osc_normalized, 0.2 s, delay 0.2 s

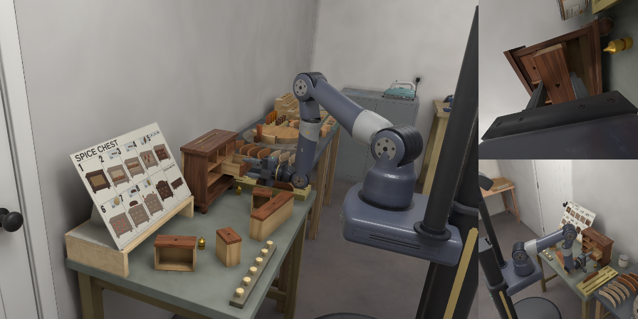R 581 -160 139, 100 2 0, 0 0 -100, 47. Base. Camera 103 1152 685, 34 -88 -35, -92 -38 5

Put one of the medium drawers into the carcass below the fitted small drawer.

[0.113, -0.002, 0.001, 0.000, 0.000, 0.000, 0.35, 0.000, 0.000, 0.000]
